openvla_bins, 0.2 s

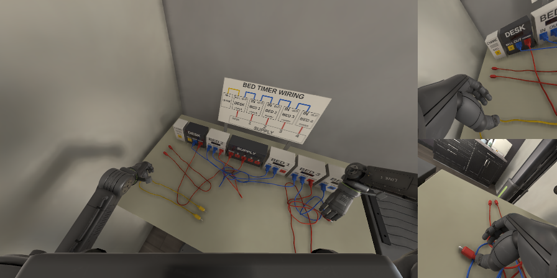R 511 310 581, 9 71 70, -73 52 -44, 27, tips 13 20 104, 18 59 106, 3 59 105, -10 60 102, -23 61 92. L -260 162 624, 14 61 78, 17 76 -63, 28, tips 13 -19 104, 17 -60 105, 3 -59 105, -11 -60 102, -23 -62 91. Base. Head 0 50. Camera 705, 0 -64 -77

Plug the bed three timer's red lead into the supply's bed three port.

133 137 136 128 128 128 85 128 128 128 128 128 128 128 128 128 128 128 128 128 128 128 128 128 128 128 128 128 87 128 128 128 128 128 128 128 128 128 128 128 128 128 128 128 128 128 128 128 128
